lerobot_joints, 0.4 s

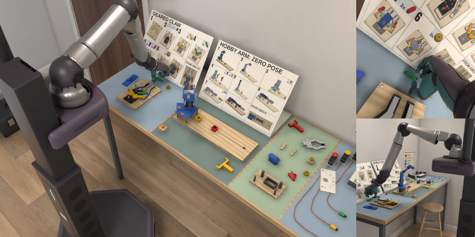R joints -11 78 8 81 38 -21 -32, 626 149 17, 0 0 -100, 100 2 0, 14, tips 17 26 107, 18 67 108, 7 43 74, -10 40 66, -21 40 59. Torso joints 862. Base. Camera -392 -955 1248, 50 48 -72, 67 -74 -3
{"j1.pos": -10.6, "j2.pos": 78.2, "j3.pos": 7.7, "j4.pos": 80.9, "j5.pos": 38.2, "j6.pos": -20.6, "j7.pos": -32.4, "grip.pos": 15, "thumb_x.pos": 17.2, "thumb_y.pos": 26.2, "thumb_z.pos": 106.8, "index_x.pos": 17.6, "index_y.pos": 67.5, "index_z.pos": 107.9, "middle_x.pos": 6.6, "middle_y.pos": 43.1, "middle_z.pos": 73.8, "ring_x.pos": -10.0, "ring_y.pos": 40.0, "ring_z.pos": 65.6, "little_x.pos": -21.0, "little_y.pos": 39.6, "little_z.pos": 59.3, "t1.pos": 861.7, "forward.pos": 0.0, "left.pos": 0.0, "turn_left.pos": 0.0}

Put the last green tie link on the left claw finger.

{"j1.pos": -10.4, "j2.pos": 81.8, "j3.pos": 8.1, "j4.pos": 78.0, "j5.pos": 37.0, "j6.pos": -21.3, "j7.pos": -31.9, "grip.pos": 15, "thumb_x.pos": 17.2, "thumb_y.pos": 26.0, "thumb_z.pos": 106.8, "index_x.pos": 17.6, "index_y.pos": 67.5, "index_z.pos": 107.9, "middle_x.pos": 6.6, "middle_y.pos": 43.2, "middle_z.pos": 73.9, "ring_x.pos": -10.0, "ring_y.pos": 40.0, "ring_z.pos": 65.7, "little_x.pos": -20.7, "little_y.pos": 39.6, "little_z.pos": 59.3, "t1.pos": 861.7, "forward.pos": 0.0, "left.pos": -0.2, "turn_left.pos": 0.0}
